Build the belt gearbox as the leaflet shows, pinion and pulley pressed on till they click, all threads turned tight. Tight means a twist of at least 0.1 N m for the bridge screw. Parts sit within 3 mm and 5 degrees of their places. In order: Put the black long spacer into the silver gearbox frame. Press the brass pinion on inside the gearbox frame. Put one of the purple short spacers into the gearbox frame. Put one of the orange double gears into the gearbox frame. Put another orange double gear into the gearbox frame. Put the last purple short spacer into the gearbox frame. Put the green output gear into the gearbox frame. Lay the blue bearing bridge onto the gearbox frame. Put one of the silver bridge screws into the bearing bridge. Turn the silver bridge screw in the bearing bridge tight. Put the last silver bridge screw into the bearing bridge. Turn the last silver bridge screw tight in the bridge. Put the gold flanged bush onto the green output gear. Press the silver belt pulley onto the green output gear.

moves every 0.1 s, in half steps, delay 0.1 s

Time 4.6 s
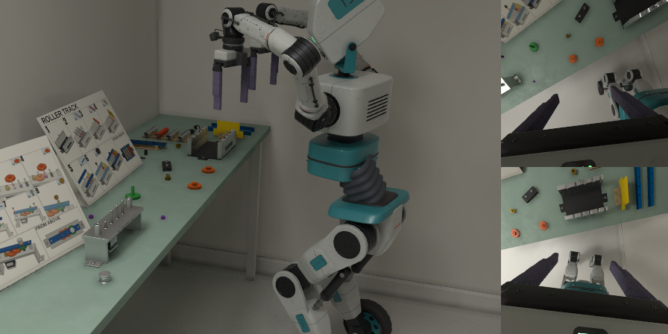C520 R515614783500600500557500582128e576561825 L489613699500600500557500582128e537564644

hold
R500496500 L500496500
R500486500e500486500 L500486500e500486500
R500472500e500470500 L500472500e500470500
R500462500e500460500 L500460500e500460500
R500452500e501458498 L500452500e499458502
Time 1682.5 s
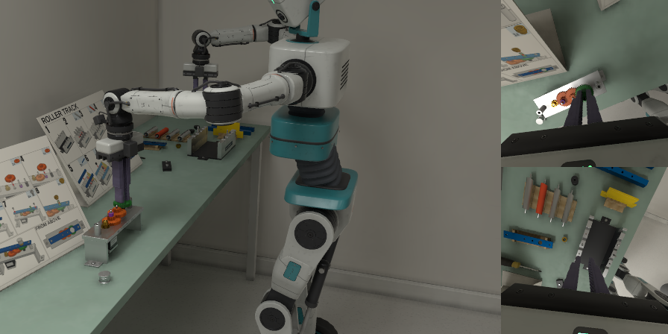C520 R455642802500600500600500494020e527569822 L422659607500600500550500586009e488582573

L500508500
hold
L500500500
hold
L500500500498500499510
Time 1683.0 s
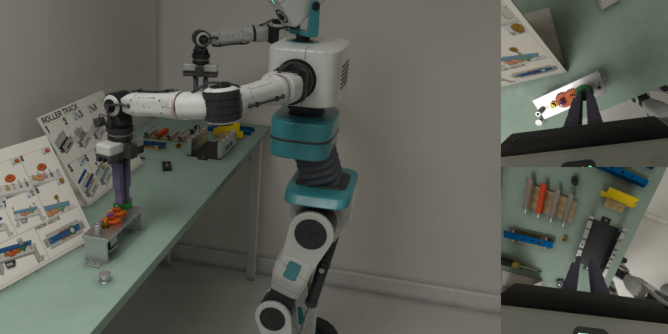C520 R455642802500600500600500494020e527569822 L422660607500600500550500586009e488583573

hold
hold
hold
hold
hold
L500488500
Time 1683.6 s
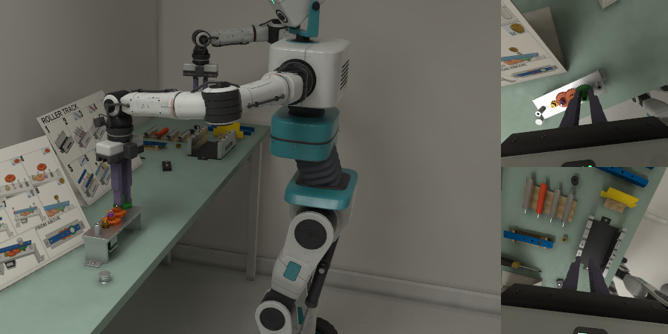C520 R455642802500600500600500494020e527569822 L422660607500600500550500586019e487583573

L500474500502500501526
L500458500
L500446500
L500444500
L500448500
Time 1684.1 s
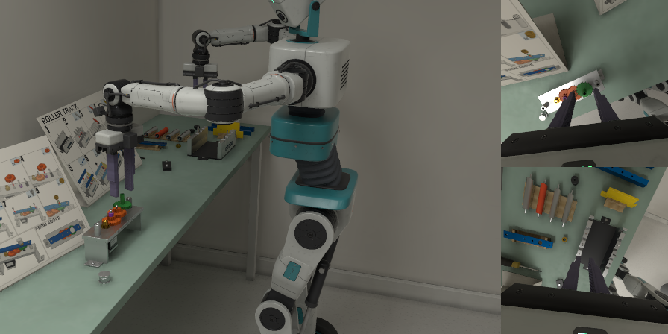C520 R455642802500600500600500494020e527569822 L421652607500600501550500586045e488581573

L500462500498500499500
L500478500
L500490500
hold
hold
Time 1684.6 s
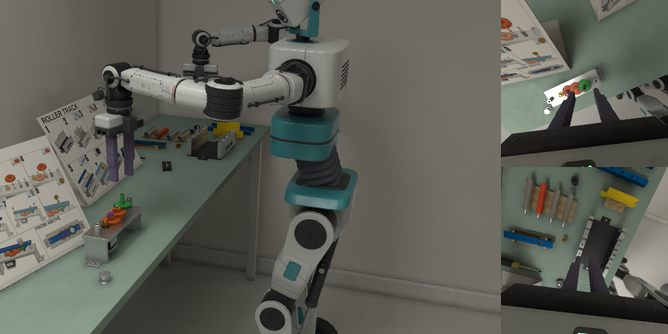C520 R455642802500600500600500494020e527569822 L422643607500600500550500586045e488580573

hold
B500500498
B501500493
B501500485
B502500476
L499500502 B502500468
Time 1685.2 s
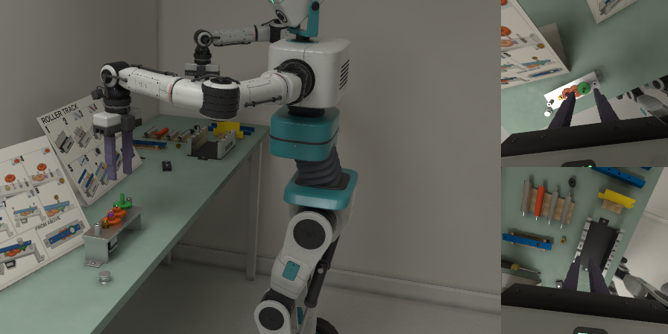C520 R458642805500600500600500492020e530569823 L419643610500600500552500585045e485580575

R501500503 B503500461
L499500502 B503500455
R502500501 B503500448
B504500442
L501500503 B505500437
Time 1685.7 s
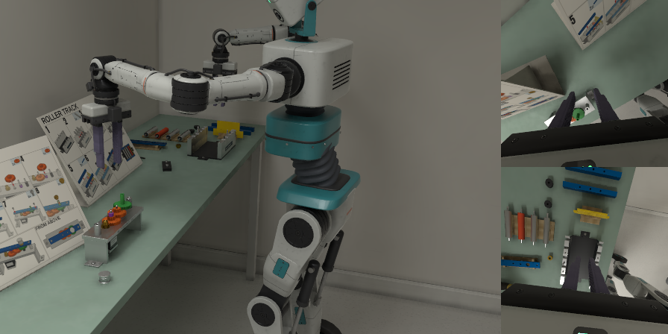C520 R476642820500600500597500476020e550569827 L406643634500600500565500576045e465580589

B505499432
L499500502500502500500 B505499428
R502500501 B505500425
B505500423
B506499421
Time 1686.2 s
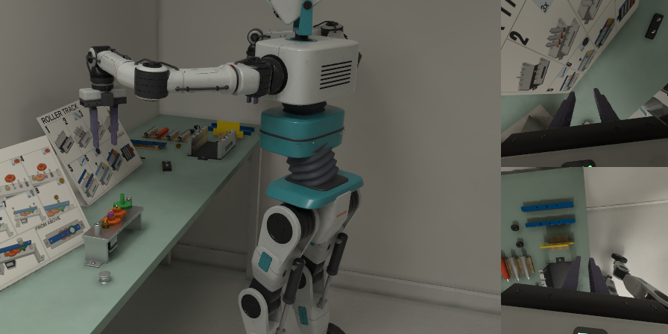C520 R510642839500600500587500451020e584569825 L394643679500600500584500555045e438580619

B506499420
B505500420
B505500421
B506500422
B506500424
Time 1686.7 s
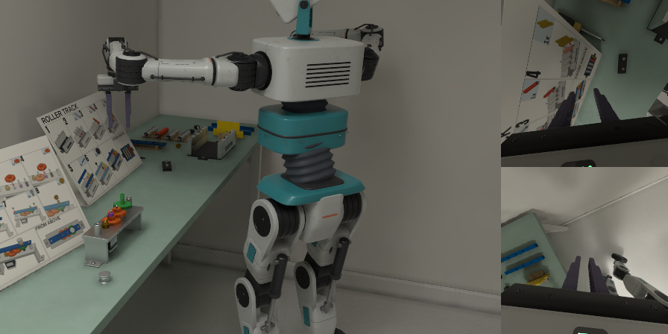C520 R554642848499600500568500427020e620569812 L394643731500600499596500527045e418580660

B505499428
B504499432
B504500437
B504500442
L498500499 B504500448
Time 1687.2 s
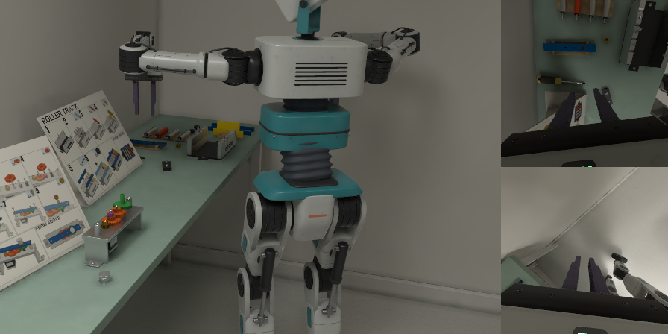C520 R594642844499600500545500411020e648569791 L408642775500600499600500499045e412580701

B503500454
R500500500 B503500461
L499500497 B502500469
R497500501 B502500476
B501500484
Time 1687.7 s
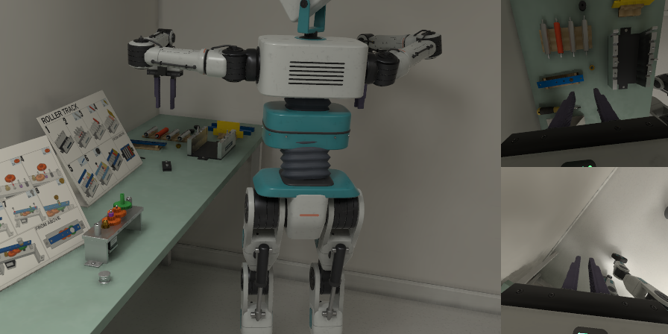C520 R617642836499600500530500405020e662569776 L423642800500600499598500482045e414580726

R497500501 L498500499 B501500492
hold
hold
hold
hold
